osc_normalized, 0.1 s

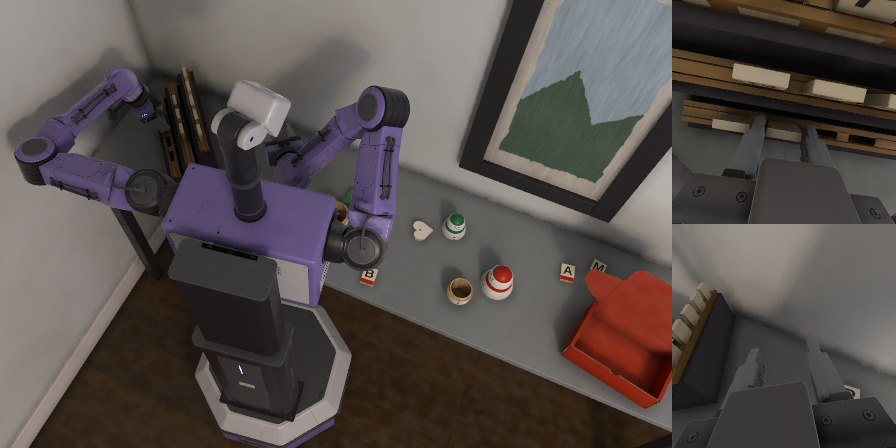R 424 72 175, 81 47 -36, 50 -87 0, 50. L 449 442 61, 17 -27 -95, -85 -53 0, 42. Base. Camera -561 -323 1595, 47 10 -88, 25 -97 2

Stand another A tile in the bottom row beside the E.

[0.000, 0.000, 0.000, 0.000, 0.000, 0.000, -0.06, 0.000, 0.002, 0.021, 0.000, 0.000, 0.000, -0.06, 0.000, 0.000, 0.000]
